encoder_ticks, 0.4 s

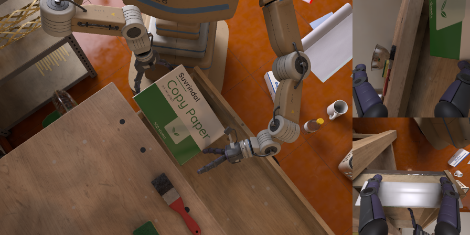R joints 119 8 -102 121 -65 -1 69, 348 -47 104, 19 19 -96, -70 71 0, 126, tips 0 -74 146, 0 74 147. L joints 75 28 -59 42 -51 38 56, 628 151 136, 36 -90 -26, -45 8 -89, 126, tips 0 100 127, 0 -102 129. Torso joints 283. Camera 771 96 1323, -23 -3 -97, -14 99 0
3398,2143,885,3430,1303,2033,2836,126,0,-74,146,0,74,147,2907,2369,1381,2522,1466,2483,2689,126,0,100,127,0,-102,129,283

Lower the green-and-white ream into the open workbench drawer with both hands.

3399,2142,885,3424,1302,2038,2835,126,0,-74,145,0,72,147,2892,2368,1418,2532,1455,2452,2731,126,0,101,126,0,-102,129,283
